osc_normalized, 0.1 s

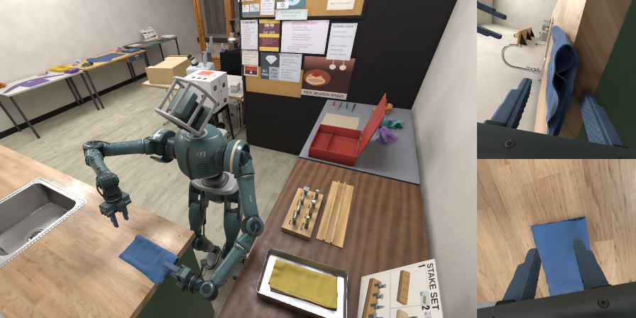R 454 -195 214, 17 -2 -99, -98 13 -17, 40. L 516 54 66, -13 -99 -5, 1 5 -100, 58. Base. Camera 847 563 1005, -73 -32 -61, -35 93 -7

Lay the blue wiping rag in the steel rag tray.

[0.000, 0.000, 0.000, 0.000, 0.000, 0.000, 0.27, -0.003, -0.005, 0.000, 0.000, 0.000, 0.000, -0.06, 0.000, 0.000, 0.000]
